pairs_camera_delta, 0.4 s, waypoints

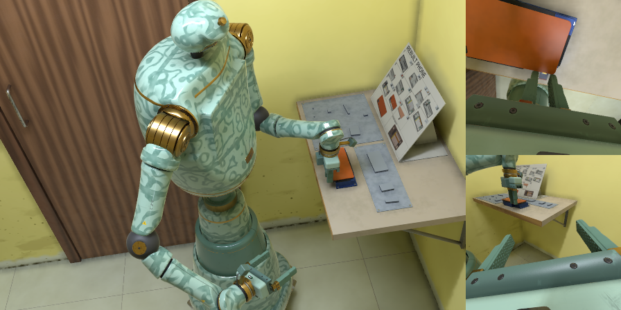R 137 324 1658, 76 -47 45, 60 26 -76, 110. L 339 76 1958, 10 73 68, 9 67 -73, 19. Base. Camera 2285, -14 -72 -68

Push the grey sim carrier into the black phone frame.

R: position x=+0 y=+0 z=+0 | L: position x=-13 y=+4 z=+4 rotation rx=+0.6 ry=+5.4 rz=-5.9 | base forward=+0 left=+0 turn_left=+0.0
